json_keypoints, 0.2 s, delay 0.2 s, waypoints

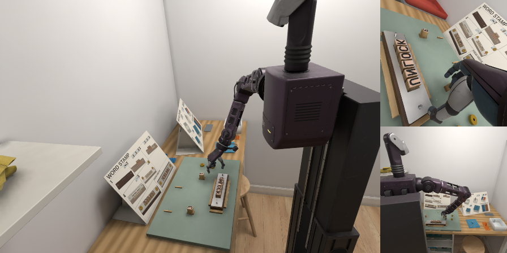R 277 -315 93, -2 9 -100, 93 36 1, 45, tips 13 0 101, 13 79 102, 5 37 63, -9 34 55, -18 34 49. Base. Camera 324 617 835, 6 -89 -45, -99 -1 -11
{"arm": {"points": [279.6, -326.0, 212.4, 246.5, -326.4, 92.5, 307.5, -303.0, 93.4], "thumb": [12.8, -0.3, 101.1], "index": [12.6, 78.5, 102.0], "middle": [5.1, 36.8, 62.6], "ring": [-8.6, 33.7, 55.5], "little": [-18.0, 33.6, 49.4]}, "base": [0.0, 0.0, 0.000]}

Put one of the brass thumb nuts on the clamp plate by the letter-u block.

{"arm": {"points": [281.8, -345.5, 211.6, 249.8, -354.2, 91.7, 306.6, -322.2, 92.0], "thumb": [12.9, 0.6, 101.4], "index": [12.7, 79.0, 101.9], "middle": [5.0, 36.5, 63.0], "ring": [-8.6, 33.8, 55.1], "little": [-18.0, 32.6, 50.4]}, "base": [0.0, 0.4, 0.001]}
